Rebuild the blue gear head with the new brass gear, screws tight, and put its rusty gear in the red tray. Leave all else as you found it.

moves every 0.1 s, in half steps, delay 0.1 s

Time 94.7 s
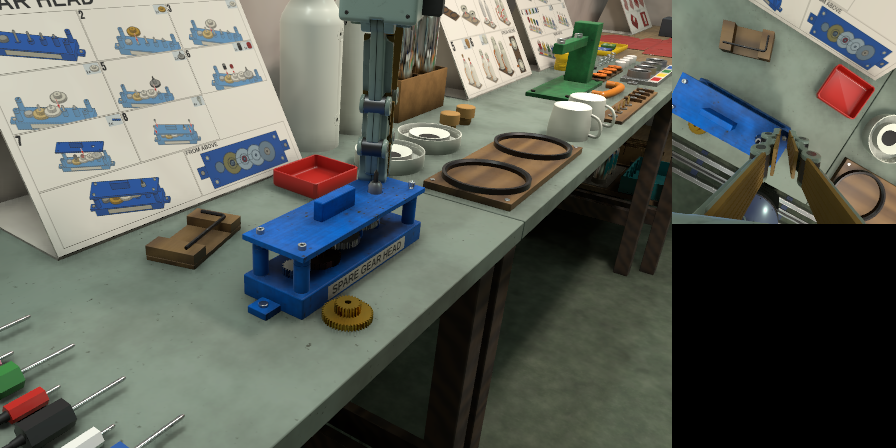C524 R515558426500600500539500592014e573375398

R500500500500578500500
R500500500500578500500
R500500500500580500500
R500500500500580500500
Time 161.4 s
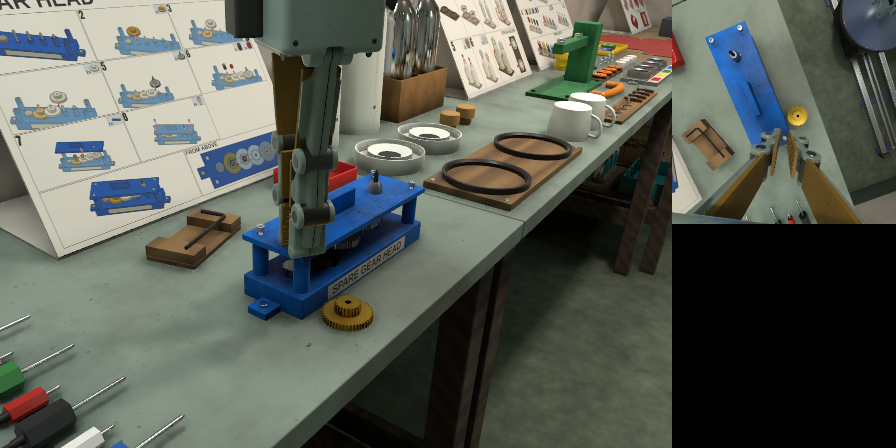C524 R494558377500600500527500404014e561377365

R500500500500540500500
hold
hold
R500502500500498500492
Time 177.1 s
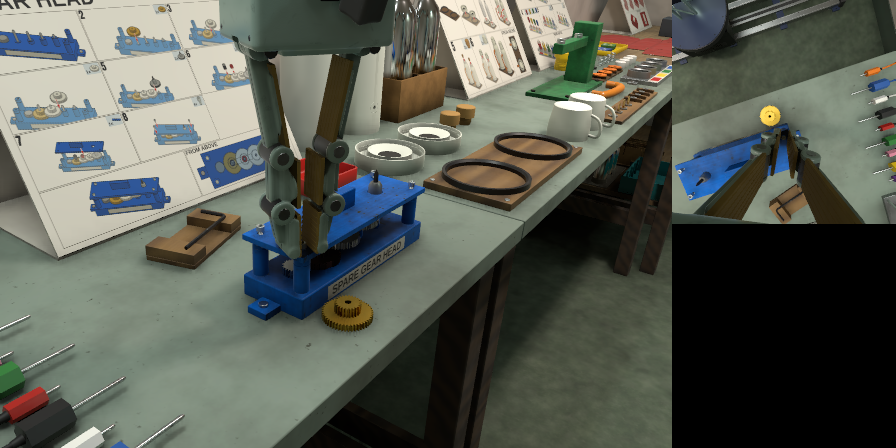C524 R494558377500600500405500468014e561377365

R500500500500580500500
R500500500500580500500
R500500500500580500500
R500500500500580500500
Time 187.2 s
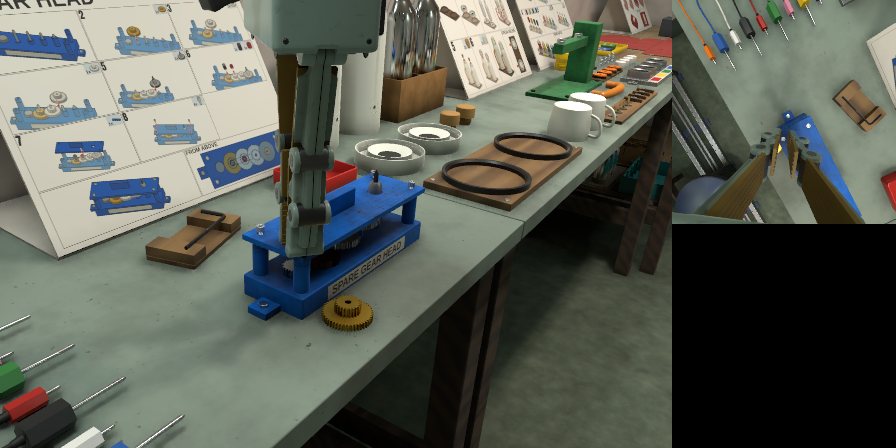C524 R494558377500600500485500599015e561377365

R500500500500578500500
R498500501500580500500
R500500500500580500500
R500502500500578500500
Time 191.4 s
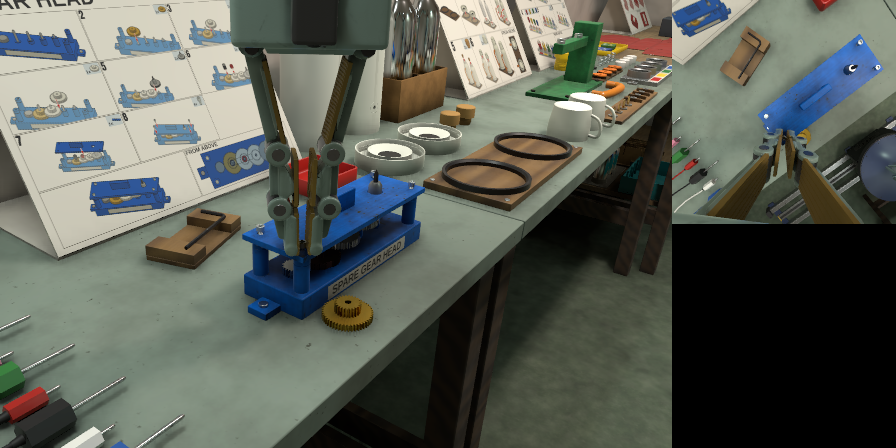C524 R495558377500600500596500528007e561377365

R498500501500420500500
R498500501500420500500
R498500501501420502500
R498500501501418502500
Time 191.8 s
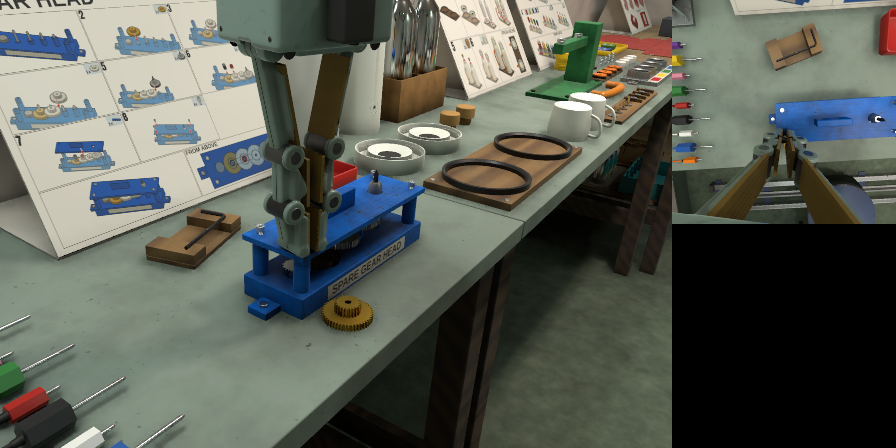C524 R495558377500600499564500577007e561377365

R498500501501418502500
R498500501502420499500
R498500501502420499500
R498500501500420500500
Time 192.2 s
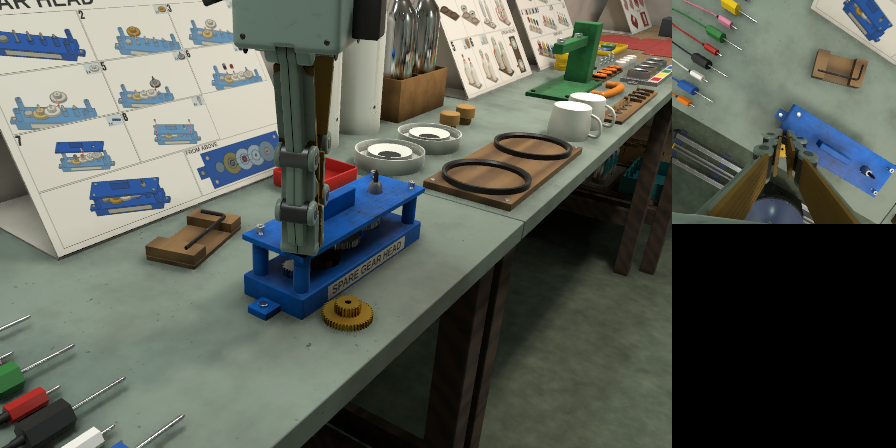C524 R495558377501600500508500600007e561377365

R498500501499420503500
R498500501501418502500
R498500501501418502500
R498502501500420500500
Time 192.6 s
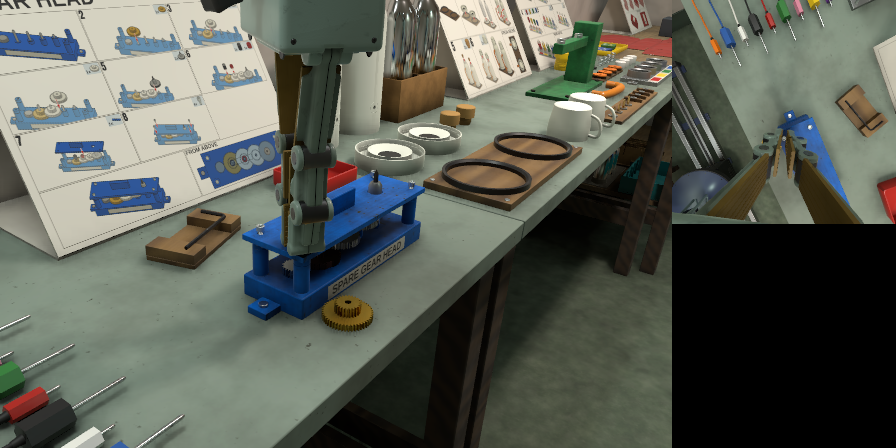C524 R495558377500600500449500586007e561377365

R498502501500420500500
R498502501500420500500
R500502500501420502500
R500502500501420502500
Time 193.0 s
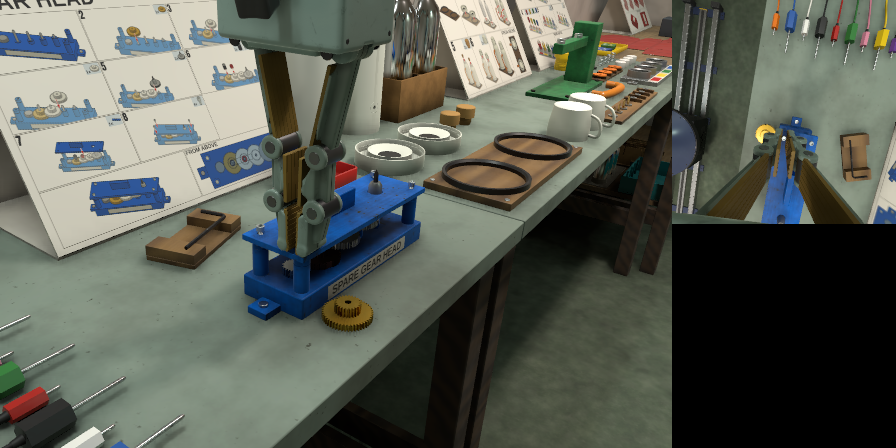C524 R495558377500600500409500542007e561377365

R500502500500420500500
R498502501500420500500
R500502500500420500500
R500502500501420502500
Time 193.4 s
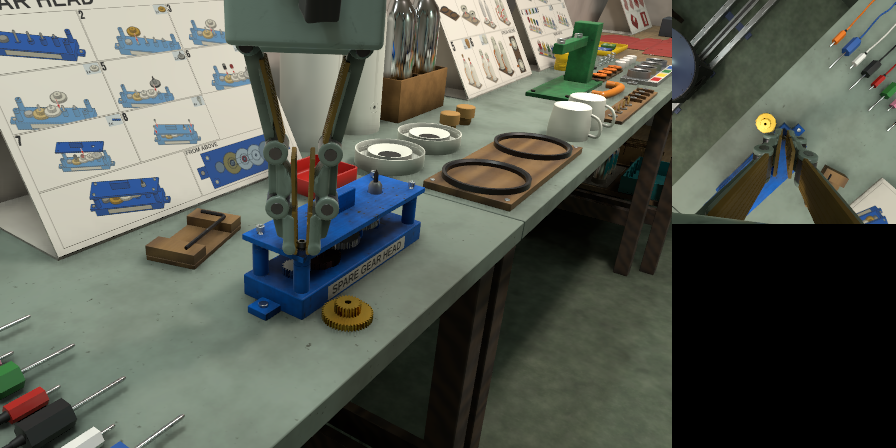C524 R495558377500600500402500483007e561377365

R500502500500420500500
R500502500500422500500
R498502501500420500500
R500502500500420500500
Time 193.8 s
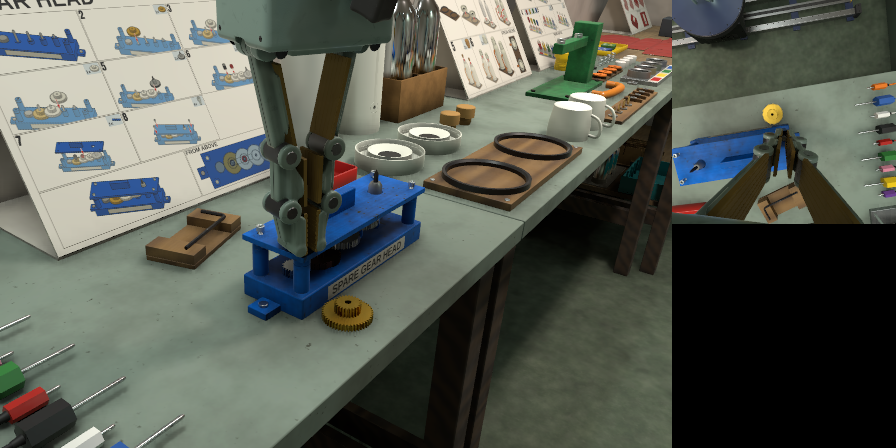C524 R495558377500600500429500430007e561377365

R500502500500430500506
R500502500500462500500
hold
R500500500500500500500
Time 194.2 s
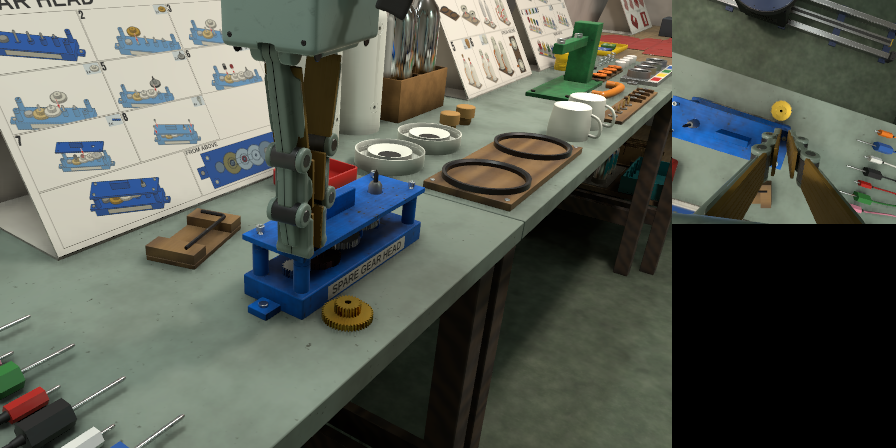C524 R495559377500600500455500410014e561377365

hold
hold
R500476500501502502500
R499454503501506502512
R503450508500518500500
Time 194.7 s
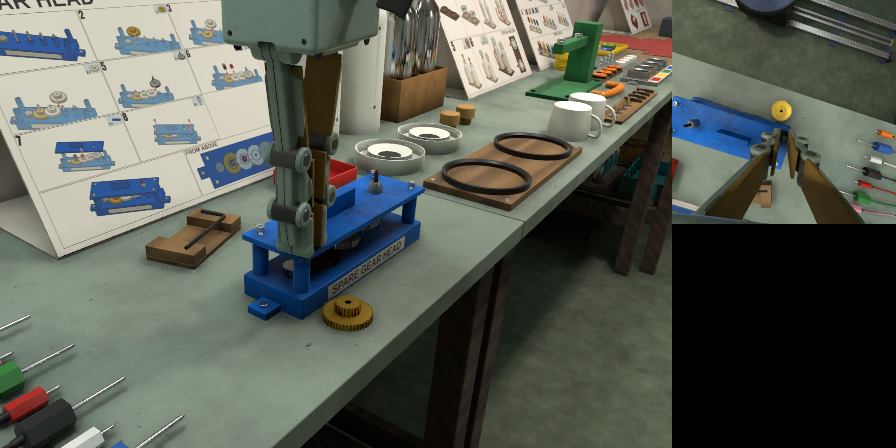C524 R494555377499600500454500411014e563373364

R506468515499532498500
R510486525499548498500
R513494530500560500500
R511500534500568500500
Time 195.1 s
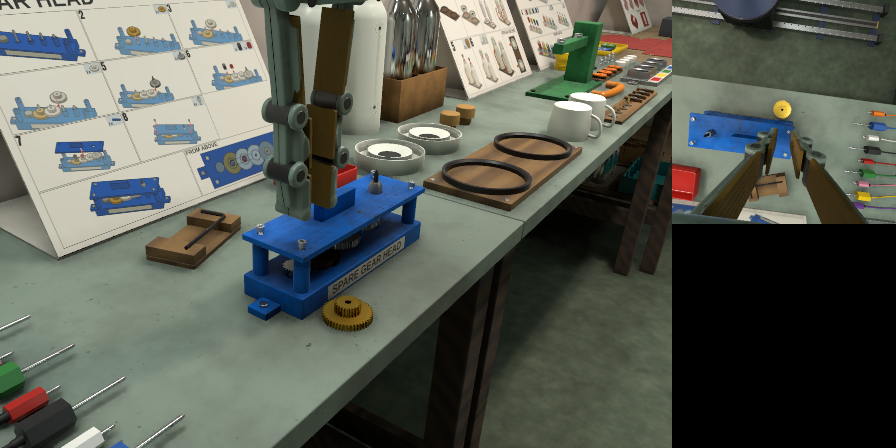C524 R496549381499600500431500427026e565369367

R513500533499570498500
R514500534499570498500
R514500534500570500500
R514500534502570499500
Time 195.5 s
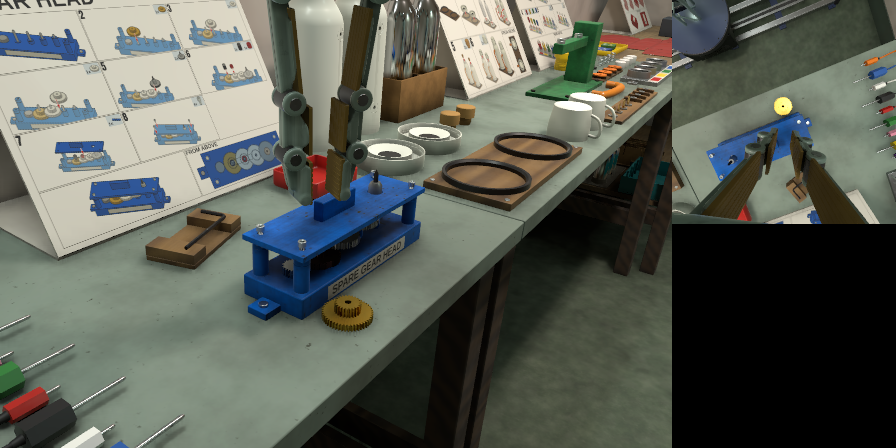C524 R499549389500600500404500472026e567369372

R514500534502570499500
R513500533500570500500
R513500533500568500500
R512502531502562499500
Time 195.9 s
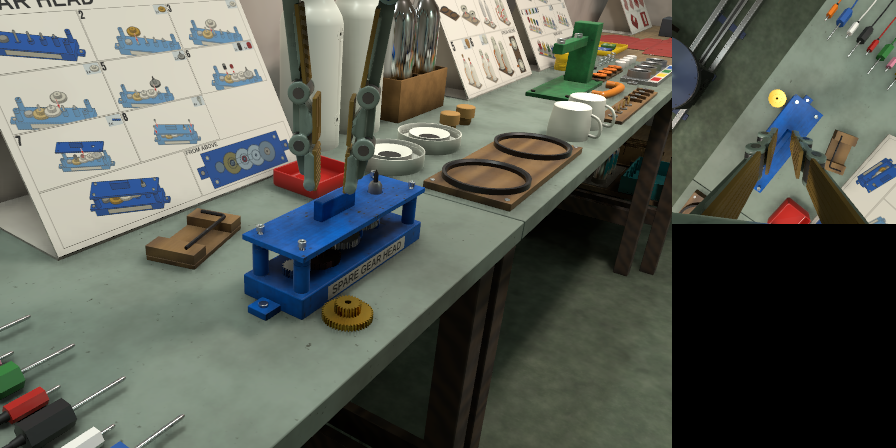C524 R502549396499600500403500525026e569368377

R508508526502552499500
R508520519500538500500
R505536514500524500500
R502540506502512499500
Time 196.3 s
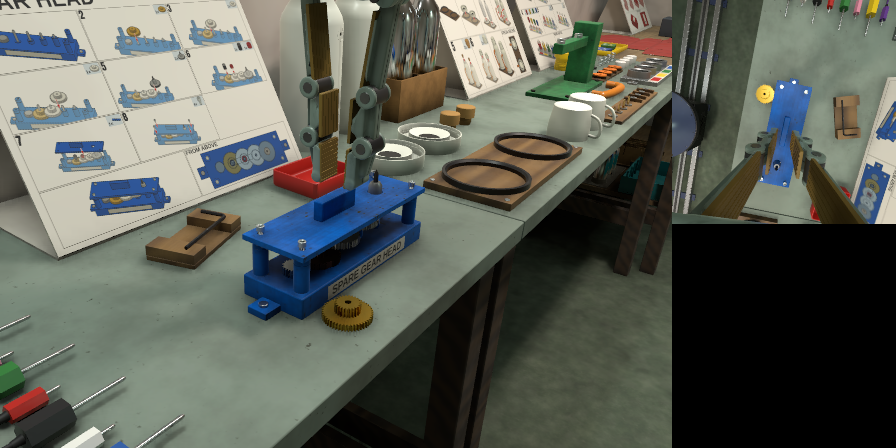C524 R504552401500600499418500557026e568371381

R500532500502504499474
R502516499501500502500
hold
hold
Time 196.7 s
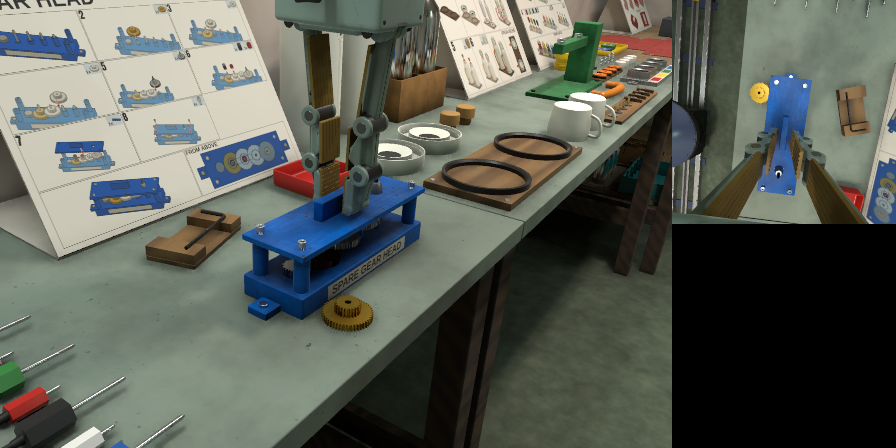C524 R504558401500600500420500560019e566375381

hold
hold
hold
hold
R498496501
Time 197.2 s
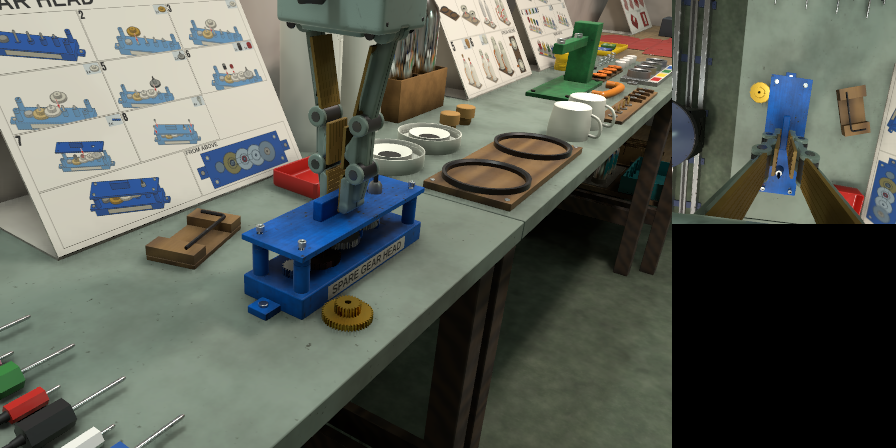C524 R504558401500600500420500560011e566374381

R499492498
R500490500
R500490500
R500490500
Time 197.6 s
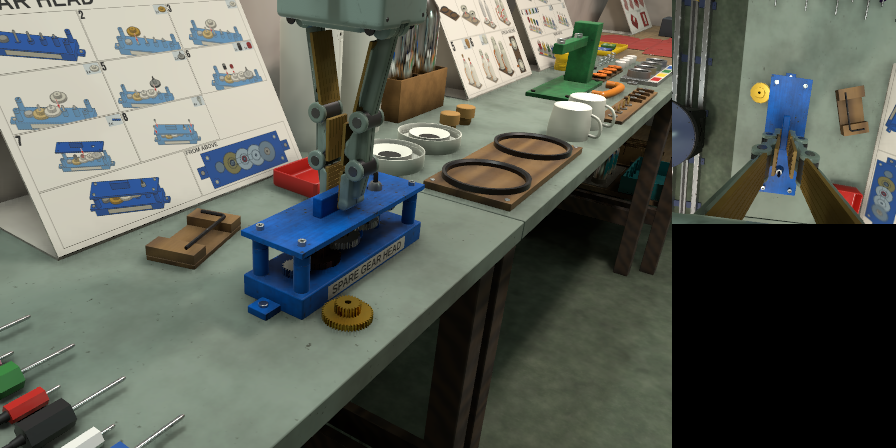C524 R504556401500600500420500560011e567373381

R500490500
hold
R500496500
hold
hold
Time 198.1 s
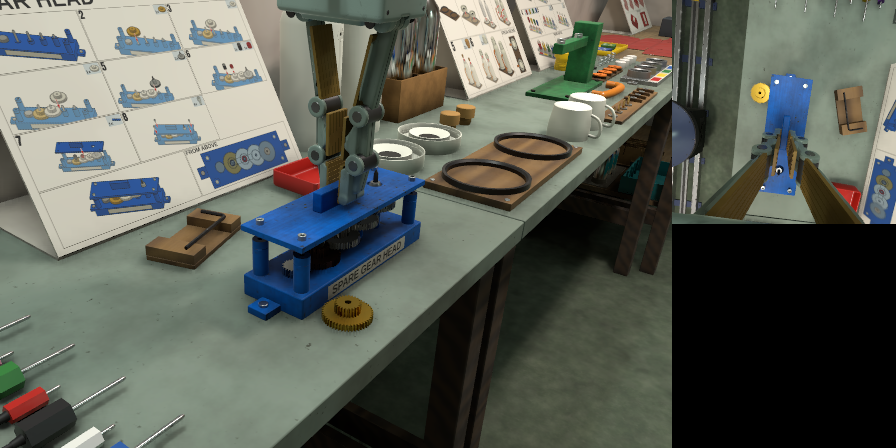C524 R504555401500600500420500560011e567373381

R500476500
R500456500
R498444497500496500500
R492452491499490498500
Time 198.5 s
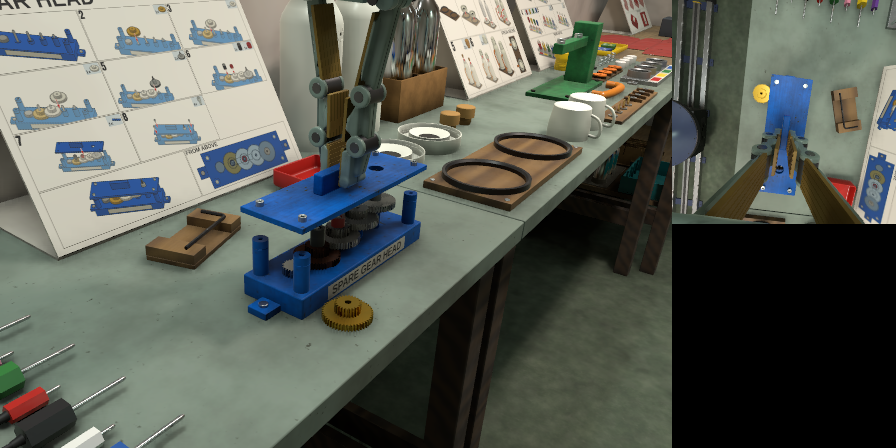C524 R504548401499600500419499559011e570367380

R482470478501480497500
R473488468499470498500
R466502458500460500500
R463502453500456500500
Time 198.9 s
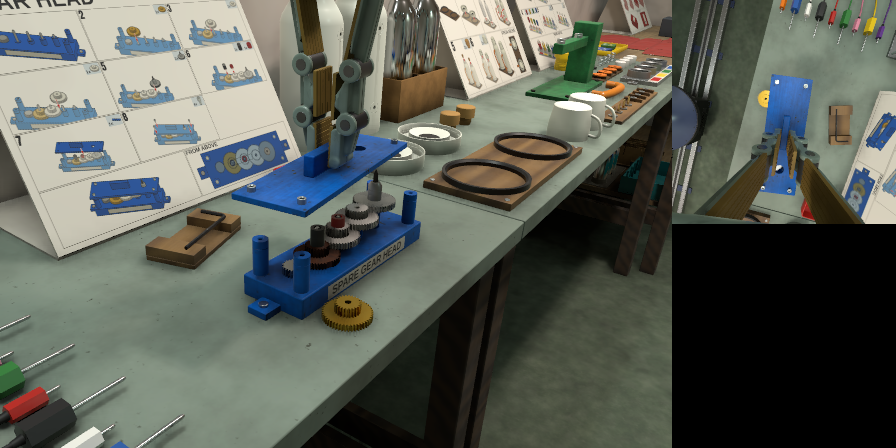C524 R499544395501600500408501540011e569367375

R462500451501454502500
R462502451499454503500
R462500451499454503500
R460500452499454503500
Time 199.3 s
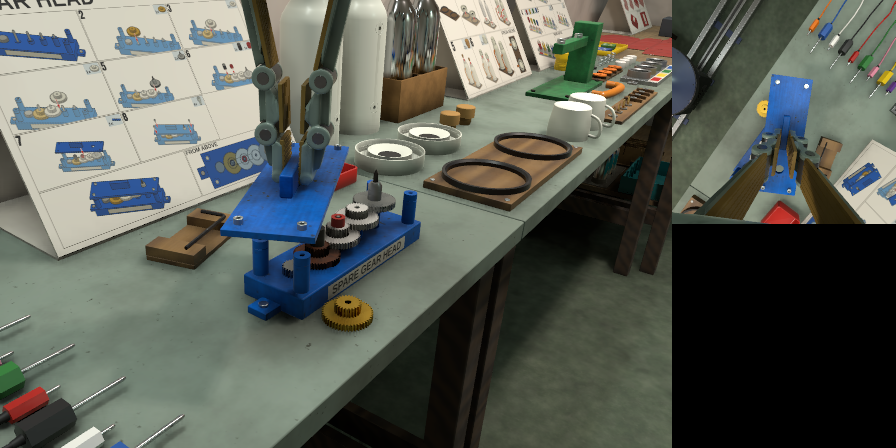C524 R490545384500600501400500506011e565370367

R462500451498454501500
R462502451498454501500
R459502451498454501500
R460500452499456503500
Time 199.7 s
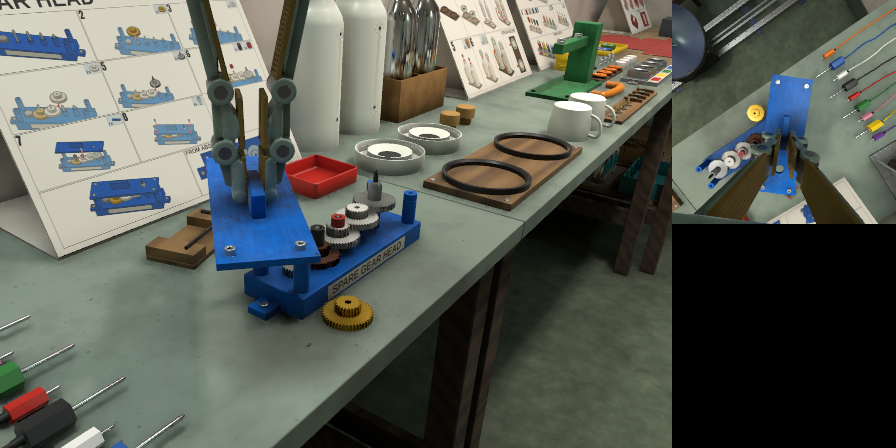C524 R481545374501600500404501471011e561375360

R462502451499456503500
R465506453499458503500
R469520463498466501500
R477536474498474501500
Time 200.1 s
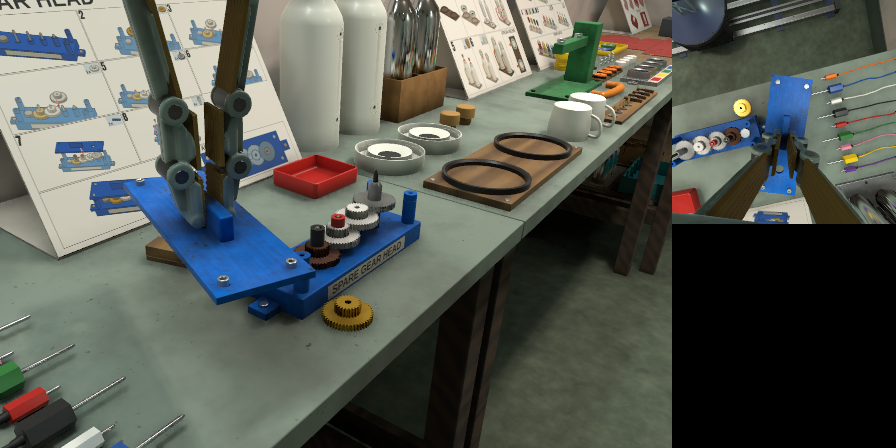C524 R474547364501600501418501443011e557381354

R488554486499486503500
R497560495
R500562500
R501560502
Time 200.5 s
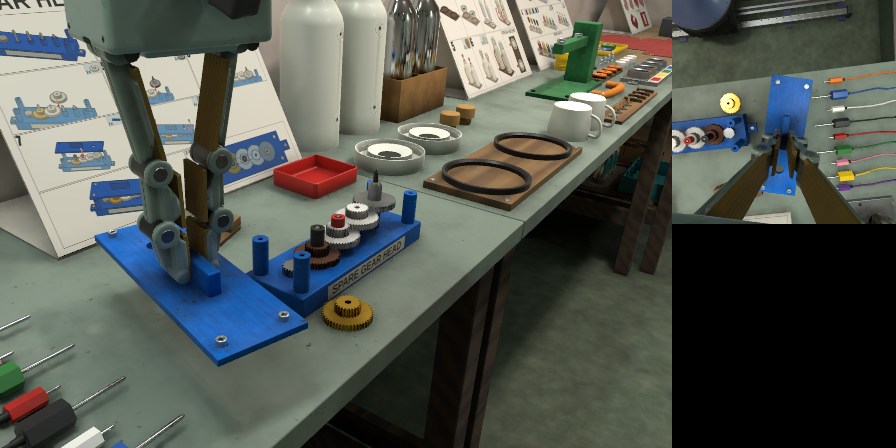C524 R472560362500600500422500438011e553390353

R501550502
R500536500
R502516499
hold
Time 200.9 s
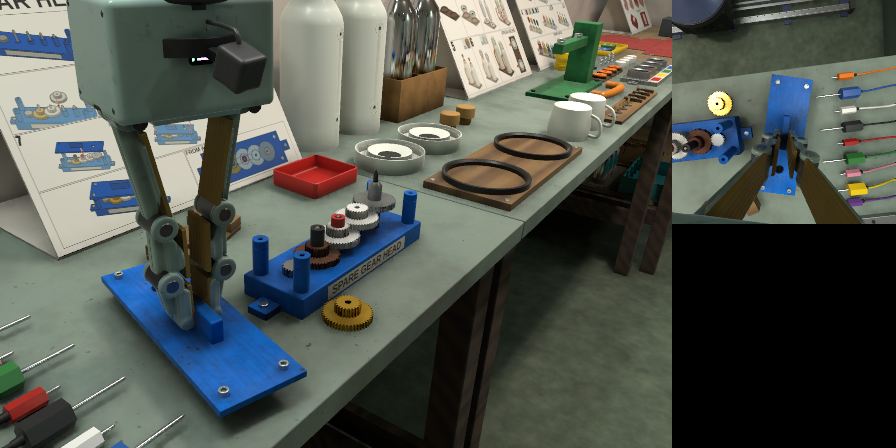C524 R472569362500600500422500438011e550396354

hold
hold
hold
R501504502
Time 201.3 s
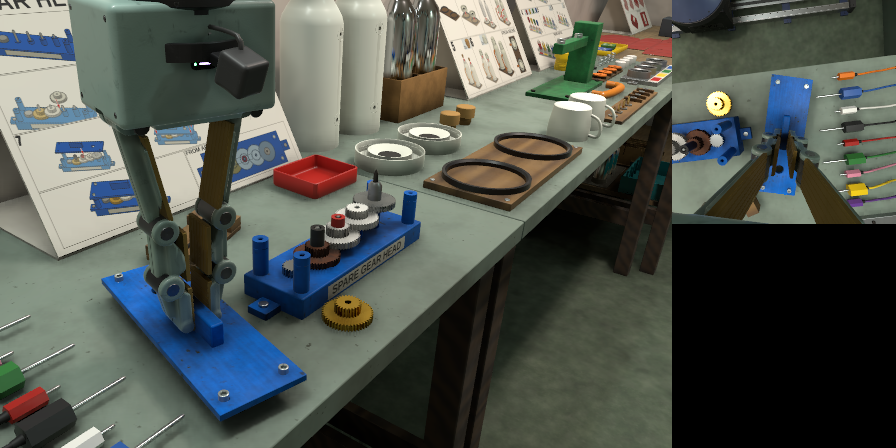C524 R472569362500600500422500438011e551396354

R498510501
R500514500
R500512500
R500510500
